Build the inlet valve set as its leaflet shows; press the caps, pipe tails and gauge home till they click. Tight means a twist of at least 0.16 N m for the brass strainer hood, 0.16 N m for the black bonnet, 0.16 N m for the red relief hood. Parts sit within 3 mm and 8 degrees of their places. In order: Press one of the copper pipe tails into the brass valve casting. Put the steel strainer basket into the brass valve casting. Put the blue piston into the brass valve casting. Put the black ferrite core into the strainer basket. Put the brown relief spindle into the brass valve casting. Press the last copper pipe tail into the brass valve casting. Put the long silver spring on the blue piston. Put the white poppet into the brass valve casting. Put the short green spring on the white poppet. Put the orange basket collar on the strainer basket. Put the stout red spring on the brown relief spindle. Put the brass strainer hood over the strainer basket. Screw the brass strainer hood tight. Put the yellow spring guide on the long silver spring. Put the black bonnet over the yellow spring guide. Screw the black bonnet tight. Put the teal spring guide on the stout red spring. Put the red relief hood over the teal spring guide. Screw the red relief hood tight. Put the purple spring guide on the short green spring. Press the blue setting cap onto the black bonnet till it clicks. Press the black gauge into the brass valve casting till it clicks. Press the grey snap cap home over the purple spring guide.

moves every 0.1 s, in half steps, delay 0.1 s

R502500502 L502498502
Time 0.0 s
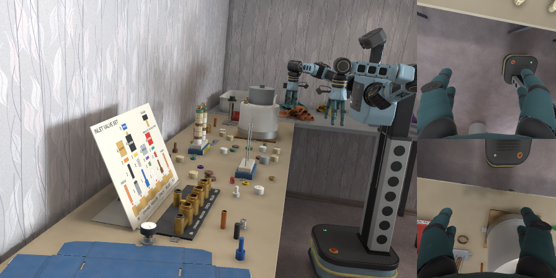C514 R628587832500600500491500400112t519434631i519566631m481566631r481434631e680540888 L636572659500600500509500600112t519566631i519434631m481434631r481566631e712524651

L502500502
hold
Re500492500 Le500490498
R502500500e500486502 Le500482498
Re500480502 Le500472498
Re500476502 Le500468498
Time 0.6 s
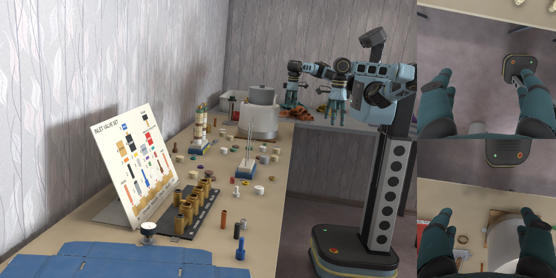C514 R628587832500600500491500400112t519434631i519566631m481566631r481434631e680538888 L636572659500600500509500600112t519566631i519434631m481434631r481566631e712522651

Re500472502 L504500500e500462498
Re500468502 Le500458498
Re498466502 Le498456496
Re498464502 Le496452496
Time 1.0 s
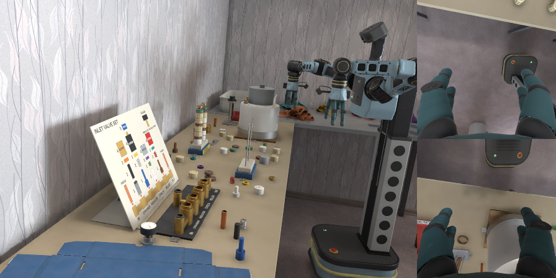C514 R627587832500600500491500400112t519434631i519566631m481566631r481434631e680533888 L636573659501600500509500600112t519566631i519434631m481434631r481566631e712516651

Re498462502 Le496450496
Re498460502 Le494450496
Re498460500 L502500502e492450496
Re496462500 Le492452496
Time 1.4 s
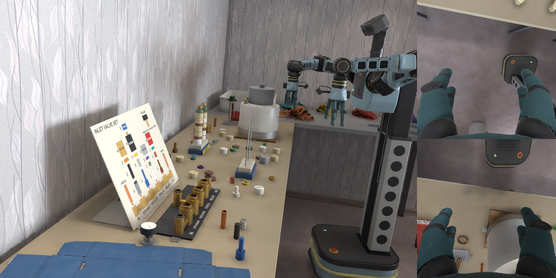C514 R627587832500600500491500400112t519434631i519566631m481566631r481434631e679527889 L636573659501600500509500600112t519566631i519434631m481434631r481566631e711508650

Re496462500 L502498502e490454496
Re496462498 Le490456496
Re496466498 Le490458496
Re496470498 Le490464496
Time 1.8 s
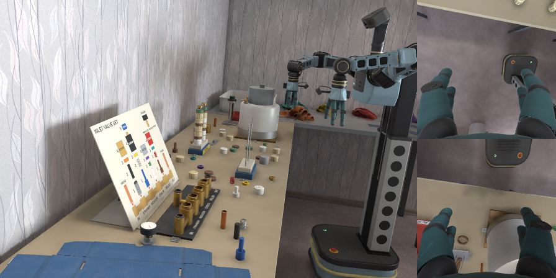C514 R627587832500600500491500400112t519434631i519566631m481566631r481434631e679521888 L636573659501600500509500600112t519566631i519434631m481434631r481566631e710501650

Re496476498 Le492470496
Re498480498 L502496502e494478496
R502496502 Le496482498
hold
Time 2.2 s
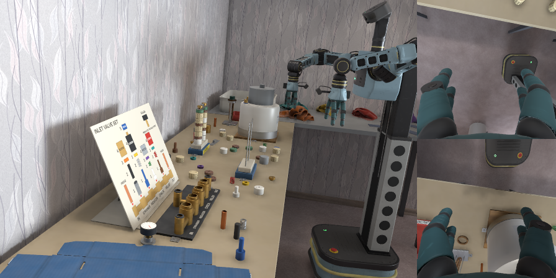C514 R627587832500600500491500400112t519434631i519566631m481566631r481434631e678518888 L636572659500600500509500600112t519566631i519434631m481434631r481566631e709497649

hold
hold
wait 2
L502500500
L502504500504500500500e500516494
